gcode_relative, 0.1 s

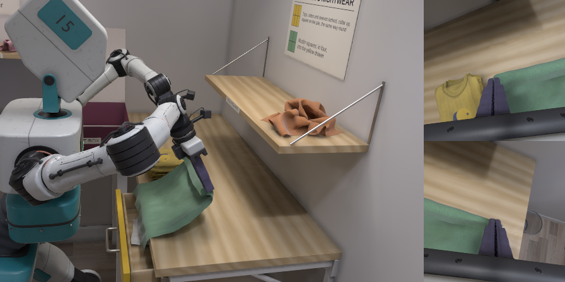R 495 -160 953, 45 -6 -89, 12 -98 13, 2. L 494 110 953, 45 7 -89, -12 -98 -14, 2. Base. Camera 185 -1171 1504, 27 89 -36, 96 -25 9

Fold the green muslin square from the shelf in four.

T1 G91 G1 X10.6 Y-0.2 Z-6.3 A-0.1 B-0.8 C0.0 S4.7
T2 G91 G1 X10.4 Y0.0 Z-6.3 A0.0 B-0.8 C0.0 S3.0
